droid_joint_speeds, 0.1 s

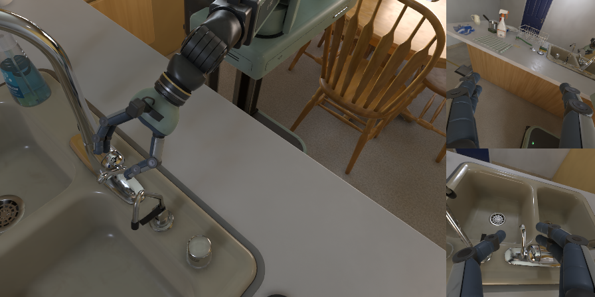R joints 70 99 20 -28 -56 105, 167 -763 177, -13 -75 -64, -96 -7 28, 49, tips 0 -34 146, 12 33 147, -12 33 146. L joints 14 103 75 67 -95 25, 575 71 280, 23 -89 -40, -92 -34 21, 126, tips 0 75 145, 12 -74 147, -12 -74 147. Torso joints 674. Camera 497 -898 662, -35 48 -81, 74 67 7

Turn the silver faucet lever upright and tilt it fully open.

[0.07, -0.10, 0.014, 0.02, 0.12, -0.02, 0.65, 0.000, 0.043, 0.000, 0.000, -0.055, -0.001, 0.000, -0.055, -0.001, 0.00, 0.00, 0.000, 0.00, 0.00, 0.00, 0.00, 0.000, 0.000, 0.000, 0.000, 0.000, 0.000, 0.000, 0.000, 0.000, 0.000]
